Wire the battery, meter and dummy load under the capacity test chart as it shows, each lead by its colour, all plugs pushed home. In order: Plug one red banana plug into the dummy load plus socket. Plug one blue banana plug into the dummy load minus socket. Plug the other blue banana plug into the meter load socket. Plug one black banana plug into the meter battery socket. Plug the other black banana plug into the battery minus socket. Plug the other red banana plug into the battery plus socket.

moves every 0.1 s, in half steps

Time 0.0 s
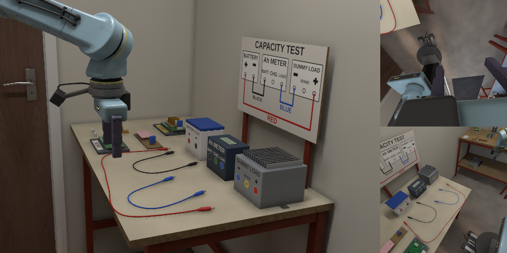C515 R462567450500600500539500408072e384496466

hold
B505500500
B517500500
B533500500
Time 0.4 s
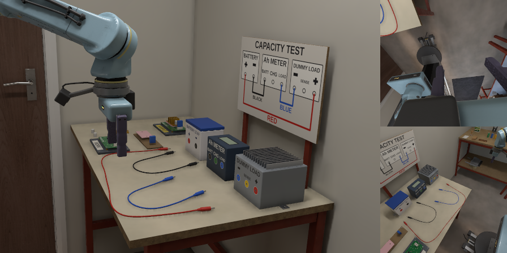C515 R466566452500600500539500408072e386496467

B545500499
B551500499
B549500499
B541500500
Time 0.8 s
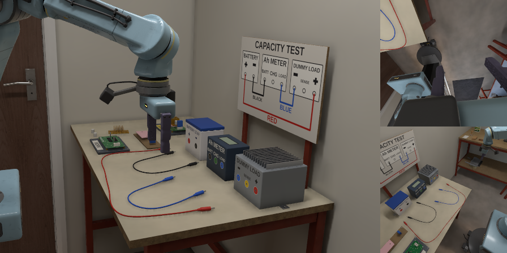C515 R486567460499600500539500408072e405496475

B521500500
hold
hold
hold
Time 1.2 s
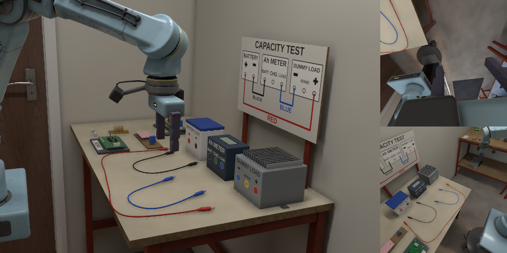C515 R488567461500600500539500408072e410496477

hold
hold
R507508517501500498460
R515518534502502494460
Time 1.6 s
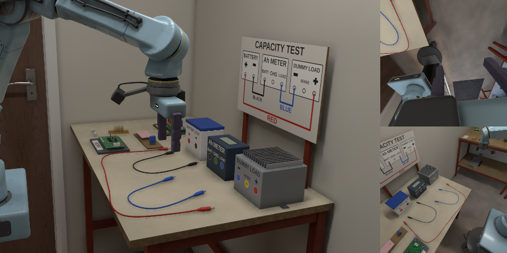C515 R489568463501600501539500408066e410496477

R521528553502502492460
R527534563503502490466
R531542575504502489500
R534546580506504487500
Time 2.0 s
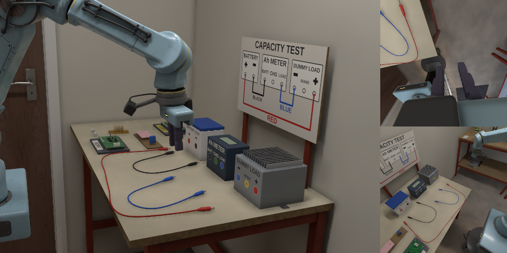C515 R494575475507600502537500407026e413497481

R534548580506504487500
R535550578504504487500
R535552578504502487500
R533554577504502487500
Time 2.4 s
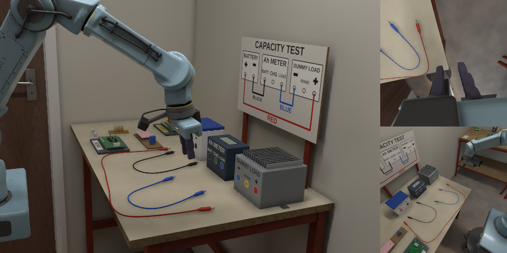C515 R502587494518598506535500406026e419499485

R531558575504504487500
R531558575504504487500
R531562570504504487500
R529566568504504487500
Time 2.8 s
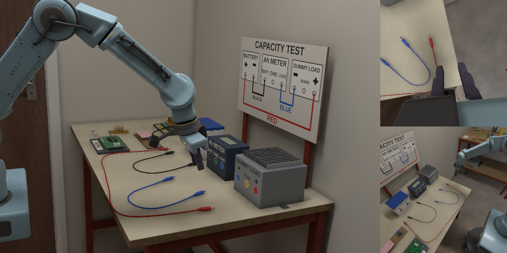C515 R509601510527596508532499405026e427504491

R527570563506502487500
R526574558506502487500
R523580549504504487500
R519582541504504487500
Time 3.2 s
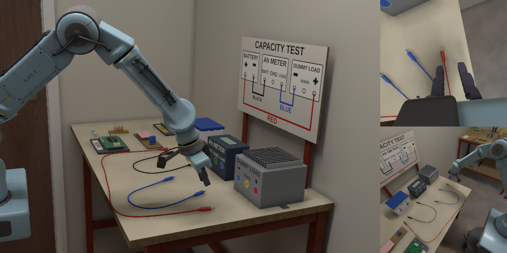C515 R513615521535593511530500405026e437512499

R513574527503502490500
R508562515502502494500
R504542508
R502526501
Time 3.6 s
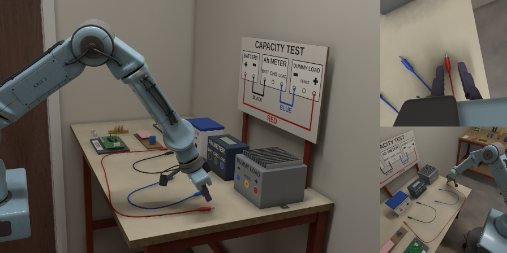C515 R515629526540591512529500404026e443520504

R501510498
hold
hold
R500500500
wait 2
R501512503
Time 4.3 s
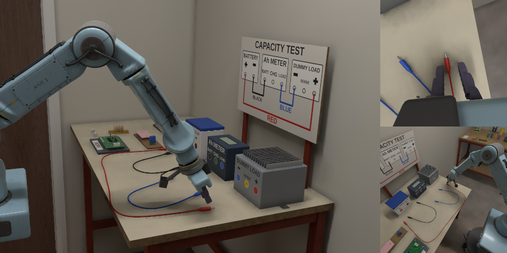C515 R515630526540591512529500404026e444520505

R503524505500502500500
R503532505
R502532501501502498500
R501528498
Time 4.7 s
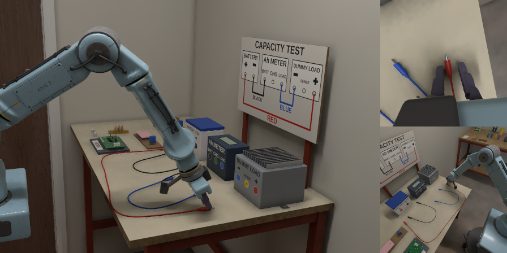C515 R516636526541591512528500404026e447524507

R501522498
R503512499
R501506498
R501502498
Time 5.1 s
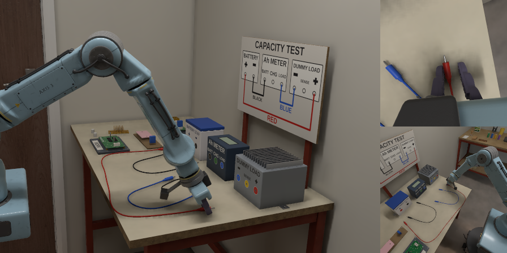C515 R516639526541590512527500404026e448526507

hold
R500502500500500500474
hold
hold
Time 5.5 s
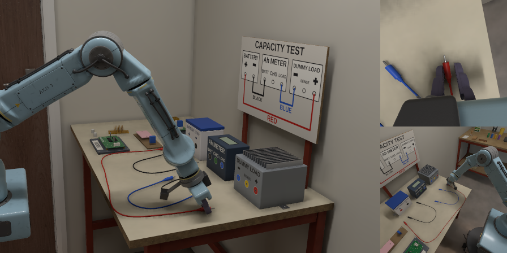C515 R516639526541590512527500404020e448526507

hold
hold
hold
hold
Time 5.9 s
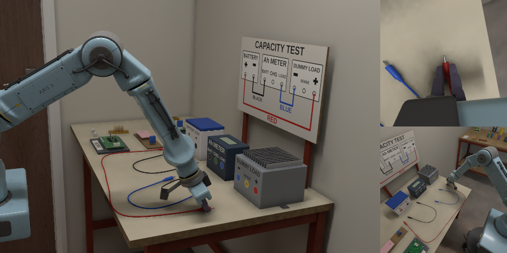C515 R516639526541590512527500404010e448526507

hold
R502490501
R506478502
R520464502500496500500
R539460504500494500500
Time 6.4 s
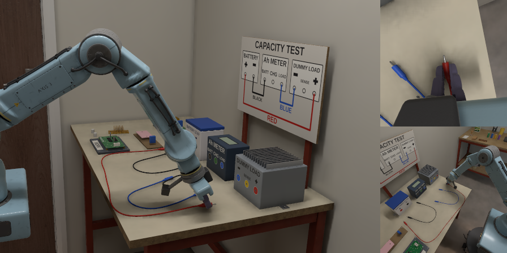C515 R517636526541591512528500404010e447525506

R556464507500492500500
R570472511500490500500
R577482514500490500500
R576490517501490498500
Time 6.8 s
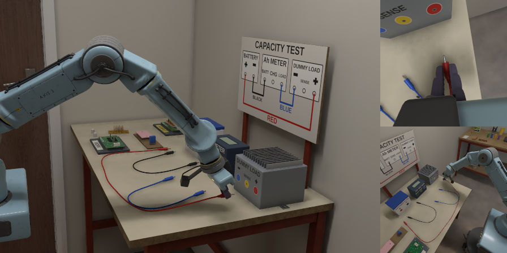C515 R532628529539591515535500406010e451531502

R564496518
R546498514501496498500
R530498511
R517500507
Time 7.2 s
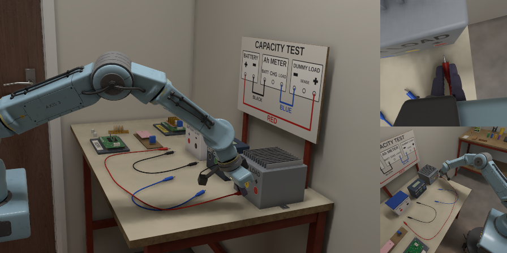C515 R543628532540590517539500408010e455539503

hold
R502500501
hold
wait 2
R502500501
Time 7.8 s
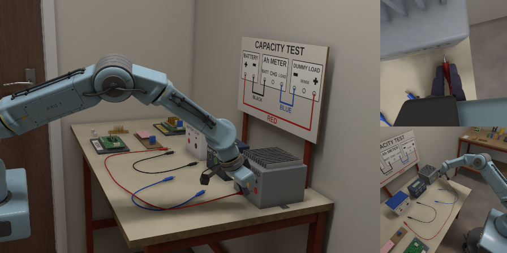C515 R544628532540590517539500408010e456540503

R505500504
R508500507
R511500505
R510500503
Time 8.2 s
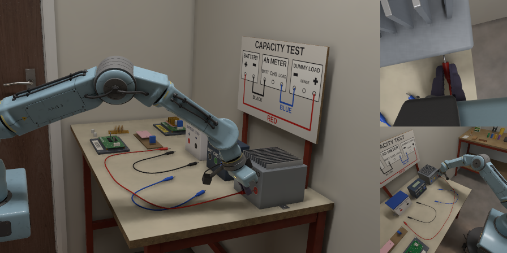C515 R546628533540590517539500408010e457542504

R510500503
R509500505
R511500505
R511498504
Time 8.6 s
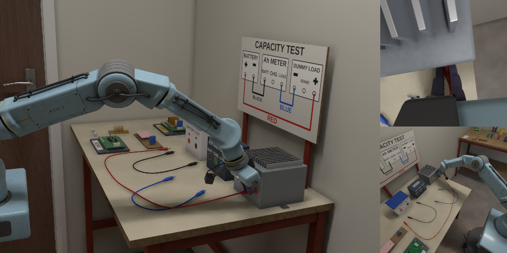C515 R547628534539590517539500408010e457544505

R513500504
R513500504
R511500504
R513500504
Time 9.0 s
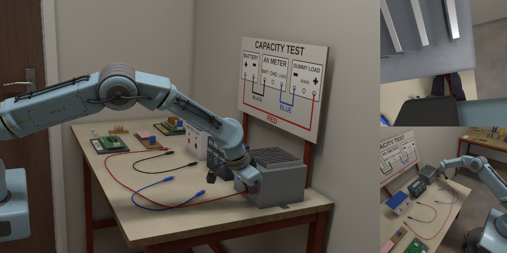C515 R549628535539591516539500408010e458546506

R515500505
R517500505
R515500505
R515500505
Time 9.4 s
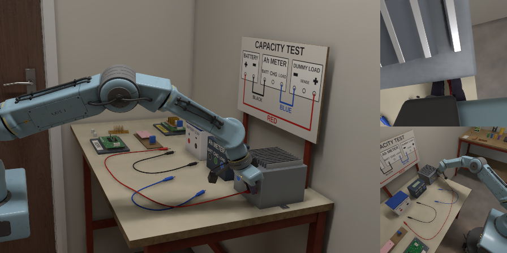C515 R550628535538591516538500408010e459548506

R502502501500500500500
R502500501501500498500
hold
hold
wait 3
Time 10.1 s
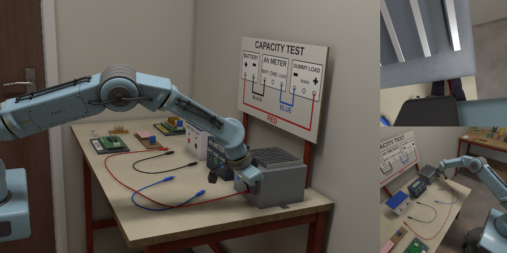C515 R550628535539591517538500408010e459547506

R500500500499500497500
R499498497
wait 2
R500500500
hold
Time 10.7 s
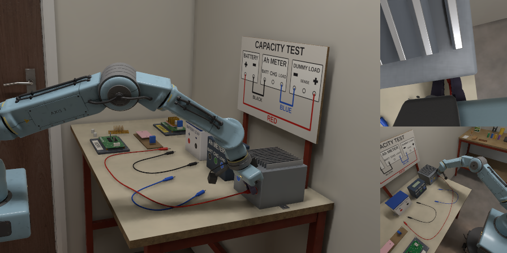C515 R550628535540590516539500408010e458546506

hold
hold
R500500500500500500515
hold
hold
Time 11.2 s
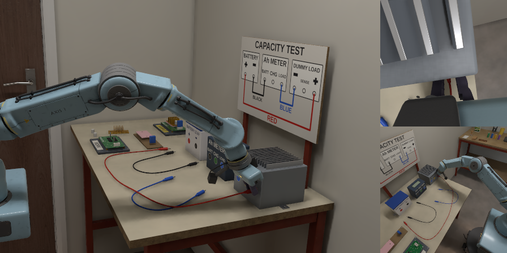C515 R550628535540590516539500408024e458546506

hold
R498496499
R496488501
R487480502
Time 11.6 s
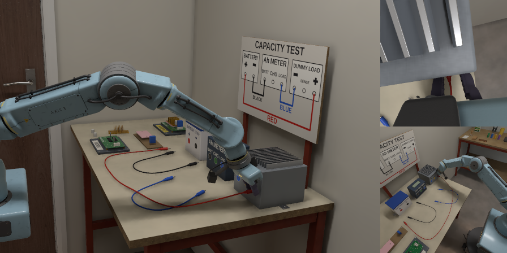C515 R549627535540590516538500408026e458545506

R473472506500498500500
R456468514500492500500
R436474524499484502500
R422484535499478502500
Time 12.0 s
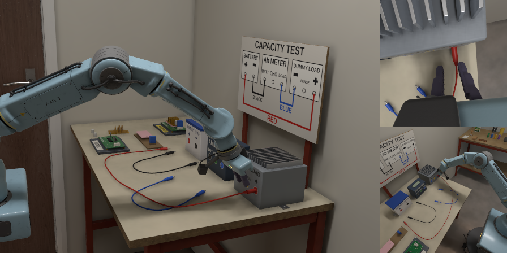C515 R540621538539590518544500410026e453534505

R416494541500476500500
R413504544500476500500
R412516546499476502500
R419524544499476502500
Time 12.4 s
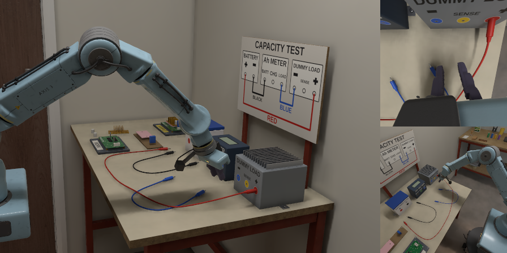C515 R524621546535590524557499418026e447524505

R436530537499480502500
R455530524499484502500
R477526514
R491518503
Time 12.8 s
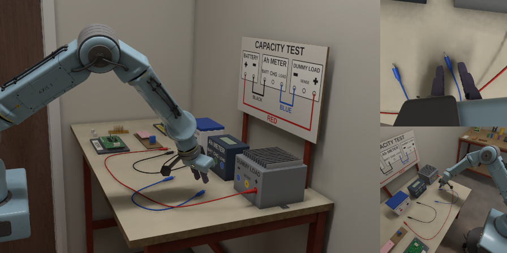C515 R511628553531591528568500427026e446523506

R497508501
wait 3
R500500500
hold
hold
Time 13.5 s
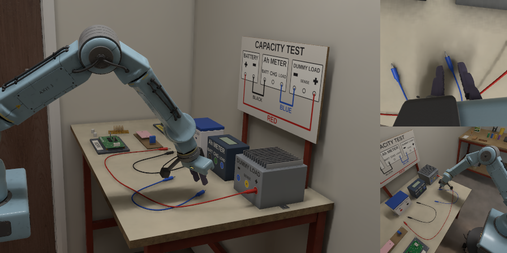C515 R511629553531591528568500427026e446524506

R502512501500492500500
R503526499500484500500
R503536497500478500500
R503538499500478500500
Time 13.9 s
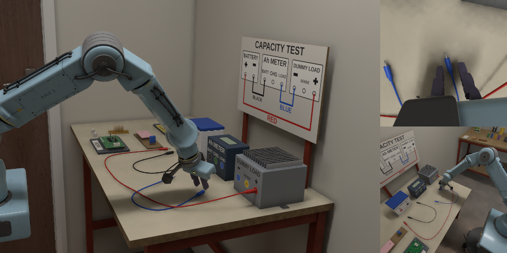C515 R511633553527591531575500434026e450529503

R504532499500486500500
R504520499
R503512497
hold
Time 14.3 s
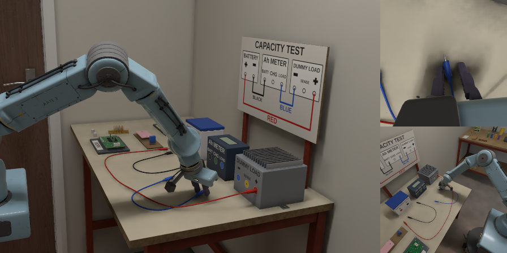C515 R512638553525591533579500439026e452534500

R501504498
R500500500500500500474
hold
R500500500
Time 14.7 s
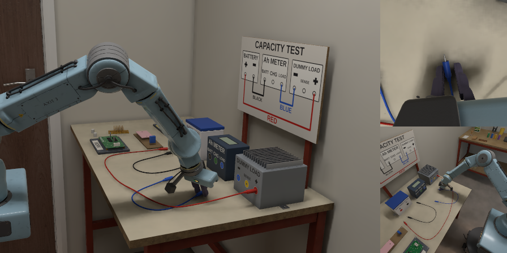C515 R512639552525591533579500439013e453534500

hold
hold
hold
hold
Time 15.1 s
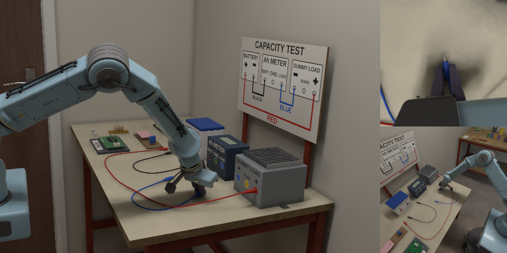C515 R512639552525591533579500439010e453534500

hold
R500492500
R502484501
R508474500500508500500
R516468501500518500500
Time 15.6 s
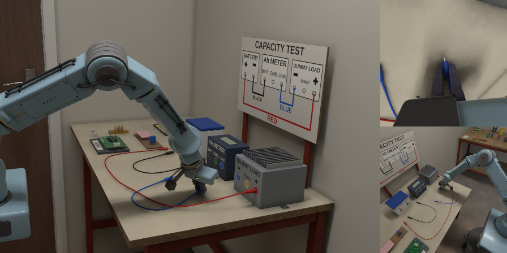C515 R513636552526591532578500437010e452532501

R529466503500528500500
R539468504500534500500
R546476506500536500500
R550482507500534500500
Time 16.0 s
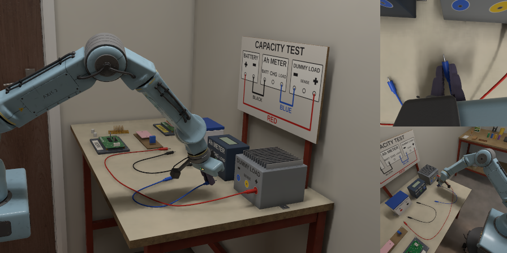C515 R520629553533591525561500421010e450529509

R553492510500534500500
R551496512498534499500
R541496511498524499500
R531498509500512500500
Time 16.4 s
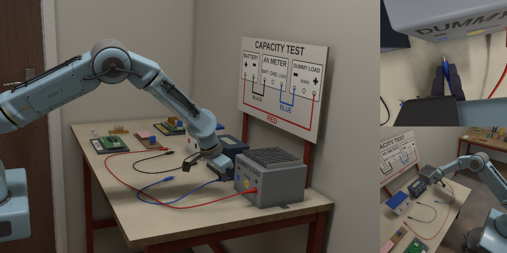C515 R531628556538591517542499409010e451533520

R520500504
R511502504500502500500
hold
hold
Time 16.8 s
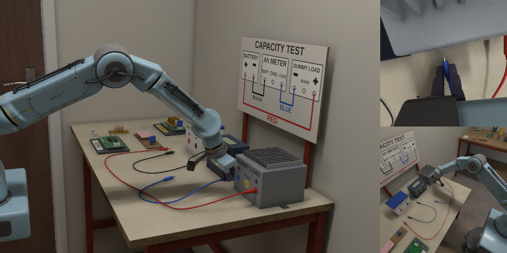C515 R534628556538591516539500408010e452535521

hold
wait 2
R501500503
R507500504
R509500505
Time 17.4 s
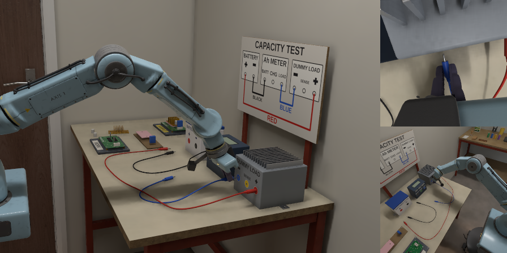C515 R535628557538591516539500408010e452536522

R509500505
R509500505
R511500505
R511500504
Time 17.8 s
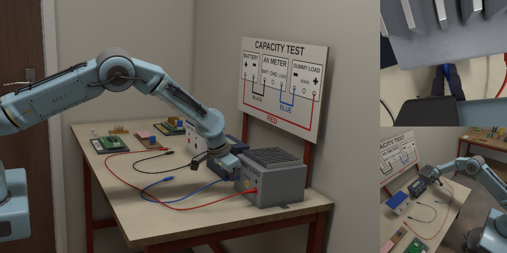C515 R537628558538591516539500408010e453538522

R511500505
R513500506
R513500506
R515500507
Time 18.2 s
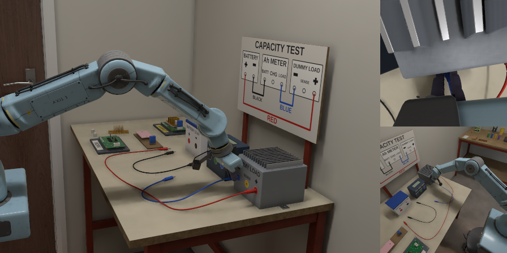C515 R538628558537592515539500408010e454540523

R515500507
R517500507
R513500506
R515500507
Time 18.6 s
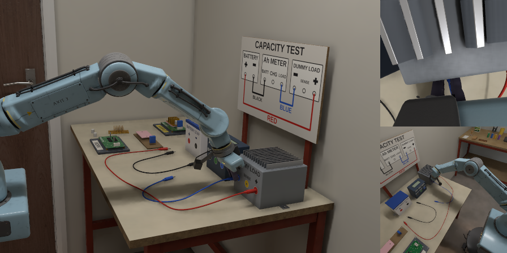C515 R539628559537592515539500408010e454541523

R519500508
R520498508
R502500501501500496500
hold
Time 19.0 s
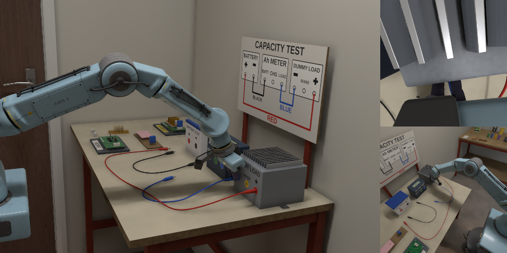C515 R540628559537591515539500408010e454541523

R500500500501500498500
hold
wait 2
R497498501501500498500
hold
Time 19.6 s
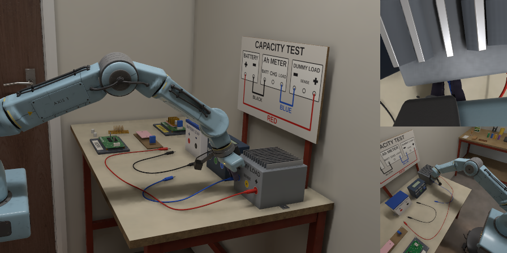C515 R540628559538591515539499408010e454541523

R496498499
hold
hold
R500500500
hold
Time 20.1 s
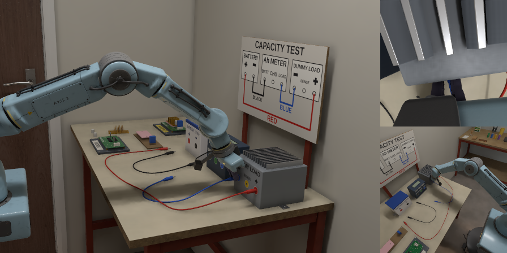C515 R540628559538591516539499408010e454541523

hold
hold
R498500499500500500516
hold
hold
